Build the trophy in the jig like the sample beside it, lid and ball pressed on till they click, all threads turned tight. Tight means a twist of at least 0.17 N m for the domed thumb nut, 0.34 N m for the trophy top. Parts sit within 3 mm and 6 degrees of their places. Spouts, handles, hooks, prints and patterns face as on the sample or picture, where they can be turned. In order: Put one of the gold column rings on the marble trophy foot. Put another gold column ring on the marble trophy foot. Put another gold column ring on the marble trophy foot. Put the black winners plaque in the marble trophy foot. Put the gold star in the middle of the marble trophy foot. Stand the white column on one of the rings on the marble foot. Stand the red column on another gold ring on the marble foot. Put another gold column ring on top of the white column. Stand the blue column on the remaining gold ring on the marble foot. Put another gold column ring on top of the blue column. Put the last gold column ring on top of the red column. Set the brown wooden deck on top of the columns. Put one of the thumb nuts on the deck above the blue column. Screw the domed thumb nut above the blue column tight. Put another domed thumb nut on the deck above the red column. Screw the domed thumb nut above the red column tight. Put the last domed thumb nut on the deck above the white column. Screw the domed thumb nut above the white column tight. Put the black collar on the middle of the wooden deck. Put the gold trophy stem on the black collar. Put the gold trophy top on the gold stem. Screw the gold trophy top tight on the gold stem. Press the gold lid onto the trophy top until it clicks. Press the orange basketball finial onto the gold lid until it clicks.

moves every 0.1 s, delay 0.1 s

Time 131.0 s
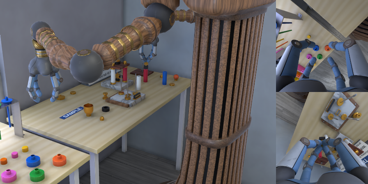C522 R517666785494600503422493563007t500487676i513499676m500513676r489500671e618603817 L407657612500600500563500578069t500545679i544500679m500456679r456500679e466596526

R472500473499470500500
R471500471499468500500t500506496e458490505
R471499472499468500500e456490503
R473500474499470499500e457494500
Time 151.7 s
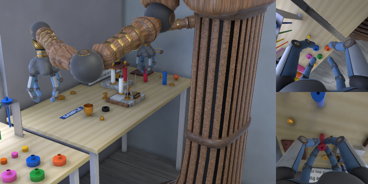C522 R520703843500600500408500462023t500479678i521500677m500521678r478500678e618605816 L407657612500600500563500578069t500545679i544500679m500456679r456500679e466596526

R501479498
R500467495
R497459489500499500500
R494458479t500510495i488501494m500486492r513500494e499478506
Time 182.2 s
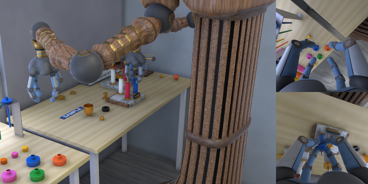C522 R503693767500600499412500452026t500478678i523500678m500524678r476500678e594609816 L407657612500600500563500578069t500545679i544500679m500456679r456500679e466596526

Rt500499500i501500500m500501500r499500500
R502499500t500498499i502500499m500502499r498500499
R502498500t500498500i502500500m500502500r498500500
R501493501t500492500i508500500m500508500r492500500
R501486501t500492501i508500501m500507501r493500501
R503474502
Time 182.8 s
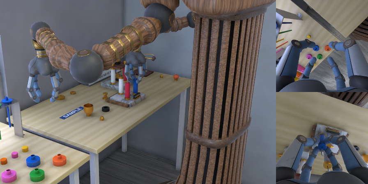C522 R503692767500600499412500452033t500474678i526500678m500527678r474500678e595608816 L407657612500600500563500578069t500545679i544500679m500456679r456500679e466596526

R505465506
R509465517500501500500
R515472529499502500500e526479507
R520482540499503500500e534483505
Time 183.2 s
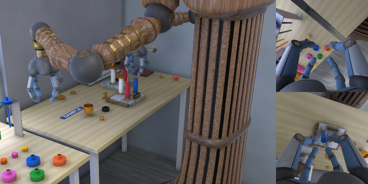C522 R506678772500600499412500453043t500468679i532500679m500532679r469500678e601599819 L407657612500600500563500578069t500545679i544500679m500456679r456500679e466596526

R523492546499503500500e537488502
R522498547499503500500
R520499549499503501500
R515499550500503501500
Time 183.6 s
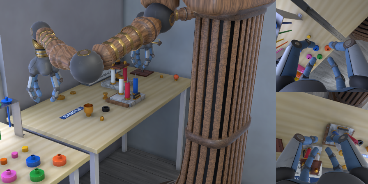C522 R514675792500600497410499457044t500468679i532500679m500532679r469500679e618596819 L407657612500600500563500578069t500545679i544500679m500456679r456500679e466596526

R510499551500504500500e515494499
R502500551500504500500e503493501
R494500551500504501500e493495502
R485499549500504501500
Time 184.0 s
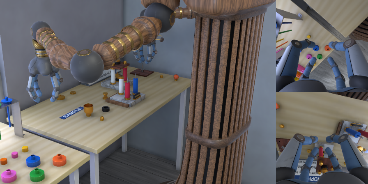C522 R517675815499600496407497462044t500468679i532500679m500532679r469500679e621594819 L407657612500600500563500578069t500545679i544500679m500456679r456500679e466596526

R479499546500504501500
R472500541500504501500
R467499538500504501500e459497504
R463499534501503501500e453496503
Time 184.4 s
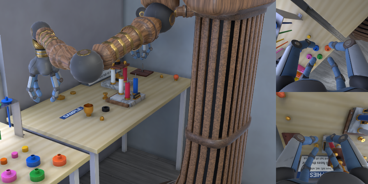C522 R506675834498600494405496468044t500468679i532500679m500532679r469500679e608593820 L407657612500600500563500578069t500545679i544500679m500456679r456500679e466596526

R461500532501503501500e452499500
R462507529501503501500e451502497
R466515526501503501500e454506494
R475524519501502501500e462512492
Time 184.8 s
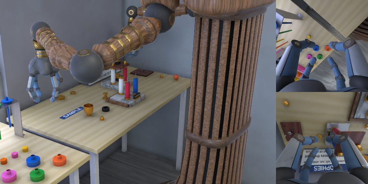C522 R490677848497600493404495472044t500468679i532500679m500532679r469500679e588594819 L407657612500600500563500578069t500545679i544500679m500456679r456500679e466596526

R484531512e472517491
R492534505501501501500e481518492
R497535501e486517493
R500535500
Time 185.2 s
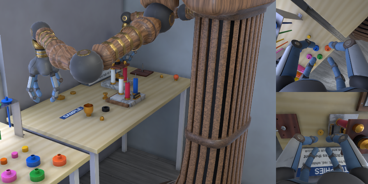C522 R483688853497600493404495474044t500468679i532500679m500532679r469500679e580599817 L407657612500600500563500578069t500545679i544500679m500456679r456500679e466596526

R501535499
R500534498
R501532499
R501525499
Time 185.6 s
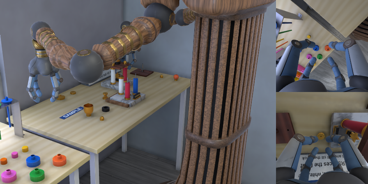C522 R483705853496600493404495474044t500468679i532500679m500532679r469500679e576609812 L407657612500600500563500578069t500545679i544500679m500456679r456500679e466596526

R501517499
R501508500
R502502500501500500500
hold
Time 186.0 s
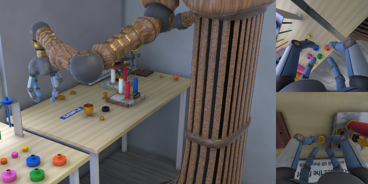C522 R483712853496600494404495474044t500468679i532500679m500532679r469500679e575611811 L407657612500600500563500578069t500545679i544500679m500456679r456500679e466596526

R501498500
hold
R501499500
hold
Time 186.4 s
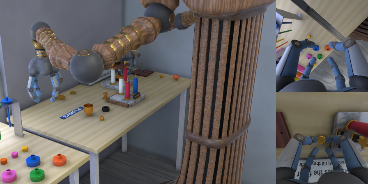C522 R483712853496600494403495474044t500468679i532500679m500532679r469500679e575611811 L407657612500600500563500578069t500545679i544500679m500456679r456500679e466596526

hold
R502504500
R502509499e493502497
R501514499
R501515500
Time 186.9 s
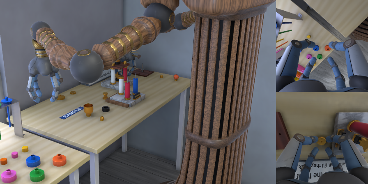C522 R483715853496600494403495474044t500468679i532500679m500532679r469500679e573612810 L407657612500600500563500578069t500545679i544500679m500456679r456500679e466596526

R501514499
R502509499
R502504500
R502502500r499500500
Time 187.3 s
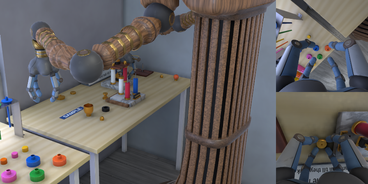C522 R483719853496600494403495474043t500469678i532500679m500532679r469500678e572614809 L407657612500600500563500578069t500545679i544500679m500456679r456500679e466596526

Rt500498501
hold
Rt500501501i498500500m500498500r501500501
Rt500503501i496500500m500495500r503500501
Ri495500500r504500500
Rt500505500i495500500m500495500r505500500
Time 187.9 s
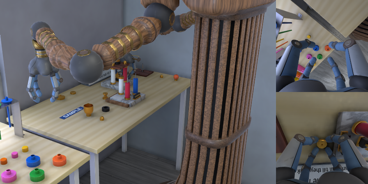C522 R483719853497600495403495474038t500471679i529500679m500529679r470500679e572614809 L407657612500600500563500578069t500545679i544500679m500456679r456500679e466596526

Rt500501500i499500500m500499500r501500500
Rt500503499i496500498m500495498r504500498
Rt500505497i491500495m500491495r508500495
Rt500507496i489500494m501489494r510500495
